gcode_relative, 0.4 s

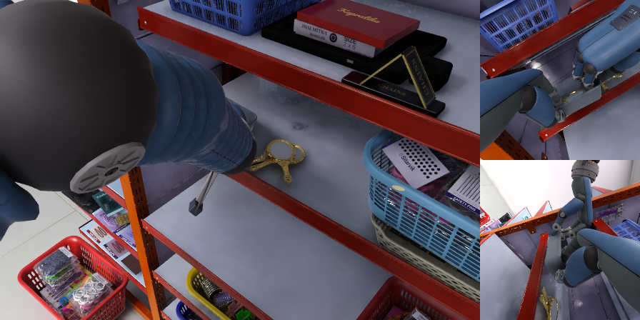R 794 176 392, 60 35 -72, -24 94 26, 0, tips 27 64 197, 37 86 199, 8 89 199, -22 84 193. L 706 310 390, 41 1 -91, -89 -22 -40, 0, tips 27 -62 198, 37 -86 200, 8 -85 199, -22 -85 194. Camera 444 -514 974, 38 67 -63, 87 -49 0

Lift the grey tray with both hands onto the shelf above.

T1 G91 G1 X47.7 Y33.1 Z-21.6 A-1.1 B0.9 C1.1 S0.4
T2 G91 G1 X46.3 Y32.1 Z-22.0 A-0.3 B0.9 C0.7 S0.0
